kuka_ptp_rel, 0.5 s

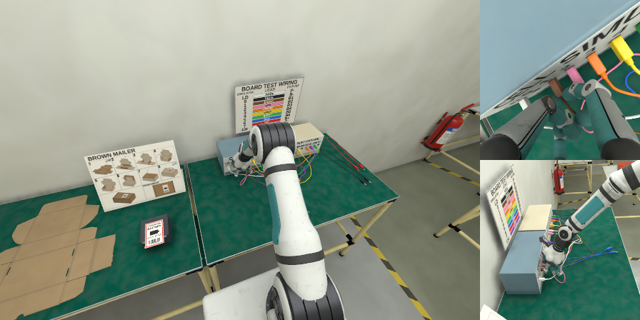R joints 9 53 85 19 14 153, 781 -97 936, 49 0 -87, -87 0 -49, 39, tips 0 28 100, 10 5 140, 16 22 109, -16 22 108, -11 6 140. Torso joints 780. Base. Camera 18 160 1732, 69 -24 -68, -32 -95 0

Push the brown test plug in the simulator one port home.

PTP_REL {A1 0.24, A2 -2.35, A3 4.47, A4 3.93, A5 -1.98, A6 -4.21}
GRIP(39.4)
SET_base({forward 0.5, left 0.0, turn_left 0.02})
